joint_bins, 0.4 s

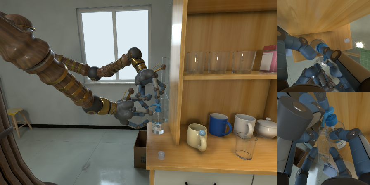R joints 17 95 -133 97 164 44 107, 845 92 99, 79 51 -35, -4 -52 -85, 49, tips 0 -34 178, 33 0 179, 1 35 179, -35 -1 179. L joints 31 63 -63 83 58 -76 169, 902 97 172, 43 -36 -83, 51 -66 55, 16, tips 0 1 179, 34 0 132, 0 -34 132, -34 0 132. Torso joints 383. Camera 860 -563 372, -8 97 -23, 100 7 -2

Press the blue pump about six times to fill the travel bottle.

128 128 128 129 128 129 128 45 128 128 128 128 128 128 128 128 128 128 128 128 127 133 133 131 130 121 131 21 128 129 128 128 128 128 128 128 128 128 128 128 128
